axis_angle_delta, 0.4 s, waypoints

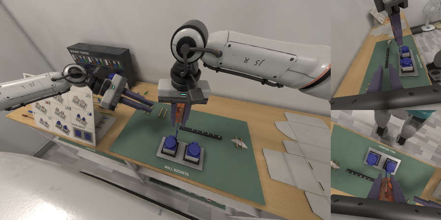R 385 53 220, 0 0 -100, -25 97 0, 25. L 431 187 215, 26 -79 -55, -96 -18 -19, 20. Base. Camera 146 25 546, 64 21 -74, 31 -95 0

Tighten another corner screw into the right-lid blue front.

right position: 0.0 0.0 -0.5; rotation: 0.00 0.01 1.00 35.6; gripper: 0.0
left position: 0.0 0.0 0.0
base: 0.0 0.0 0.0
